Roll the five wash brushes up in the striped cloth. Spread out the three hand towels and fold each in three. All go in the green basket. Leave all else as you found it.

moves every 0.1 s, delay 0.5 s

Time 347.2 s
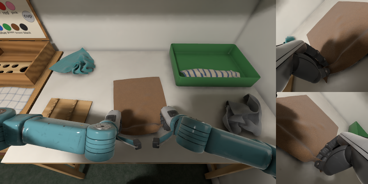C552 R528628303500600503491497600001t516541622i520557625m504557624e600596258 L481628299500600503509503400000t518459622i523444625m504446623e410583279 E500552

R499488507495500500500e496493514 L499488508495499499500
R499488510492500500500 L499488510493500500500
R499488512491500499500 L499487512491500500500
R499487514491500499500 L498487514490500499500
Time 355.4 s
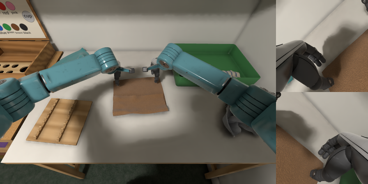C552 R522623366500600500491500600043t515518624i521576626m504576626e577575290 L476623361500600500508500400043t515482624i521424626m504424626e420570291 E500552

Rm500501500 L500504499
hold
Li500499500
Rt500502500i500498500m500499500 Lt500498500i500501500m500501500
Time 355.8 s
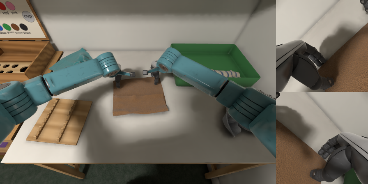C552 R523627366500600500491500600043t515518624i521576626m504576626e576576289 L476628361500600500508500400043t515482624i521424626m504424626e421572290 E500552

Rt500504500i500497500 Lt501496500i500503500
Rt501508499i500495499m500498500 Lt501491499i500507499m500503500
Rt501511499i499494499m500497500 Lt501487498i500509498m500504499
Ri499495499m500496499 Lt501487498i500508498m500505499
Rt500508498i500495499m500496499 Lt501490498i500506499m500504499
Rt500505499i500496500m500496500 Lm500503500
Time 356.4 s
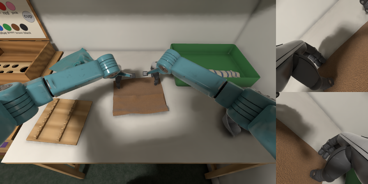C551 R523628367500600500491500600043t515517624i521576626m504575625e575577289 L476628361500600500508500400043t515483624i521424626m504424625e421572291 E500552

Lm500503500
Ri500498500m500498500 Lt500498500i500502500
Rt500505499i500496499m500497500 Lt500496500i500503500m500503501
Rt500506499i500496499m500497500 Lt500495500i500504500
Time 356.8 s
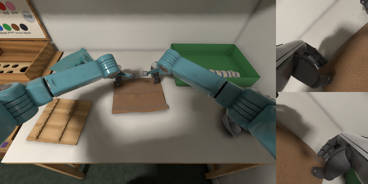C552 R523628367500600500491500600030t516526624i521569625m504572625e575577289 L476629361500600500508500400027t516472623i521433624m504428624e421572290 E500552

Rt501509498i500494499m500496500 Lt500492498i500506499m500504500
Rt501508498i500494499m500496499 Lt500492498i500506499m500504500
Rt501509497i500493498m500495499 Lt500494499
Rt500508498 Li500504499m500503500
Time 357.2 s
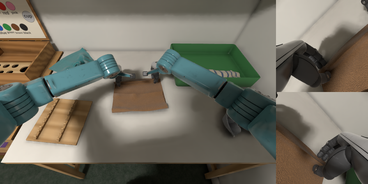C552 R523629367500600500491500600022t516530623i521566625m504568624e575577289 L476629361500600500508500400019t516468622i521436624m504432624e421572290 E500552

Rt500509497i500494498m500496499 Lt500496499i499504499m500503500
Rt500510497i500493498m500496499 Lt500495498i499505499m500504499
Rt501513495i499491497m500495499 Lt501492497i500506498m500504499
Rt501514495i499490497m500495499 Lt501491497i500506498m500504499
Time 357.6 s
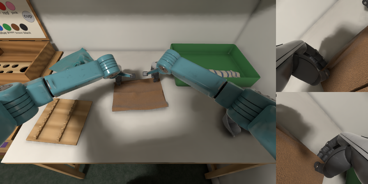C552 R523629367500600500491500600008t516538621i521559623m504564624e575577289 L476629361500600500508500400008t516462621i521441624m504436624e421572290 E500552

Rt501516494i499489497m500495499 Lt502485494i500511496m500506498
Ri500488496 Lt502484494i499511496m500506498
Rt501517493i500487496m500495499 Li499512496m500506498
Rt501518492m501494498 Lt501484493m501506498
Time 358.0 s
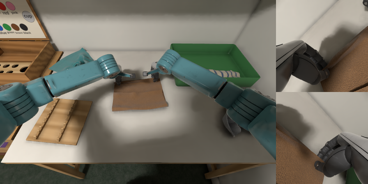C552 R523629367500600500491500600004t517540621i521558623m504560623e575577289 L476629361500600500508500400005t516461622i520443623m504439624e421572290 E500552

Ri499487495 Lt502483493i499513495m501507498
Rt501519492m500494498
Lm500507498
Rt501520492i499487495m500494498 Lt502482493i500514495
Lm500508497
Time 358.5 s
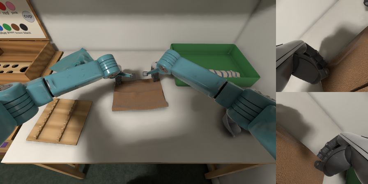C552 R523629367500600500491500600002t517540622i521556624m504557623e575577289 L476629361500600500508500400002t516459622i521443624m504440624e421572290 E500552

Ri499486495 Lt502482492
Rt501521491i498486494m500493497 Lt501481492i498514494m501508497
hold
Ri498486494 Li498515494
Lm500508497
Ri500485494
R501498499501501500500 L500500499500500500500t502480491
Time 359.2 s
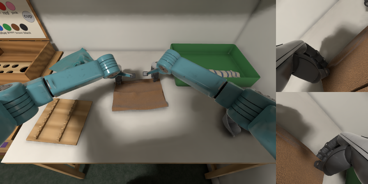C552 R523629367500600500491500600001t517540623i521556625m504556624e575577289 L476628361500600500508500400001t517459622i521444624m504442624e421572290 E500552

R501494497502501500500 L499495498502499500500
R501490496503500500500 L499491497503499500500
R501488495504500500500 L500489497503500500500i500515494
R501488494503500500500 L500489497503500500500m501508497
R501489493503500500500 L500489496503500500500t502479491
R500488491505500501500 L501488494505500501500i499515493
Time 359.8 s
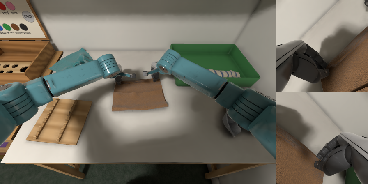C552 R523628366500600501492499600001t517540623i521556625m504556624e576577289 L477628361500600501508501400001t516459623i520444625m504443625e421572290 E500552

R500487489506500501500 L501486491506500501500i499516493e491496499
R501486488507500500500 L501486488507500501500e489497498
R501486487508500500500 L501486486508500501500t501478491e490499496
R501489485508500501500 L501490484508500501500m500508496e491502495
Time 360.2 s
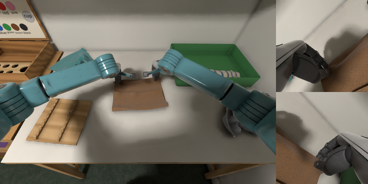C552 R523623364500600506492494599001t517540623i521555625m504556624e580577288 L476623360500600506509506401001t517460623i521445625m504443625e419572290 E500552

R502493484507500501500 L502492484507500500500t500478490
R502498483508500500500 L502497483508500500500
R502500483509500500500t501521491m501493497e513507488 L502500482509500501500t500478490m501508496
R501501481509500501500m501492497e513507487 L501502480509500501500
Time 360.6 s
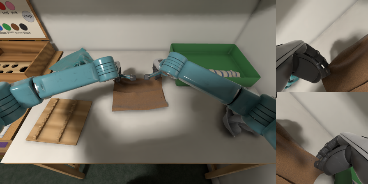C552 R523617360499599516492484598001t517540623i521556625m504556624e585578285 L477617356499599516509516402000t518460623i523445625m504444625e415570289 E500552

R501502480509500501500 L502501480509500501500
R502503480509500501500 L502503481509500501500i496517493
R502503482509500501500i498484493 L502503482509500501500
R501503485508500500500 L501504484508500501500
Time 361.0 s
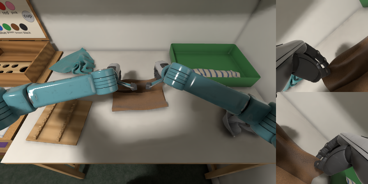C552 R524614354498597526492474596001t517540623i522556625m503557624e591581281 L477614350498597526508526404000t518459623i524444625m504444625e411572286 E500552

R501504486507500500500t501521491 L501505486507500501500
R501506488506500500500 L500505488506500501500e501506497
R501507488506500501500 L501507488506500501500e501506497
R501508489507500501500 L501508490506500501500
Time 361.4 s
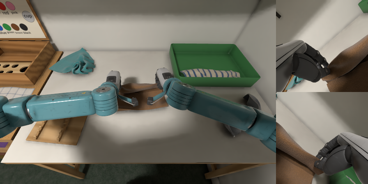C552 R525615345496591541492459591001t517540623i521556625m504556625e596585275 L478615341497591541508541409000t518459623i522444625m504445625e410576283 E500552

R501509490507500500500t502521491 L501509490506500501500
R501510491506500500500 L500509491506500501500
R501510493506500501500 L501510492506500500500
R501507495 L501507495505500500500
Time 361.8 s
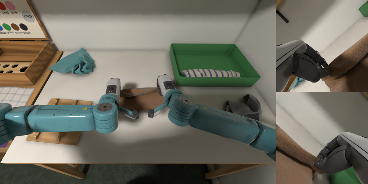C552 R525616340496587550493450586000t516541623i519557625m504556625e598589269 L479616336496587550507550414000t517459623i521444626m504445624e409580281 E500552

R500503498502500500500
hold
R500500500
hold
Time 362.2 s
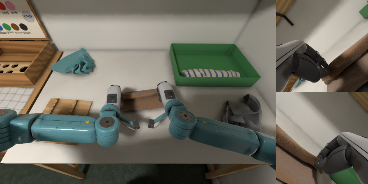C552 R525620336495581558493442581000t517541623i519557625m504556625e599592264 L479620332495582558507558419000t517459623i521444626m504445624e410584278 E500552

Rt501517493i501485494m501493497 Lt501482493i499515494m500506498
R500500500499500500500t500506498i501493498m500498499 Lt499493497i499507497m500501499
Rt498495501i501501500m500502500 L500500499499500500500t498505501i500498500m500496501
R500499499t498494501m500502500 L500499499i500499500m500497501
R500499498t497490501i500505499m500506500 L500499499t499510501i500494500m500492501
R500499498499500500500t498494501i500503500m500502500 L500499499t499504501i500498500m500498500
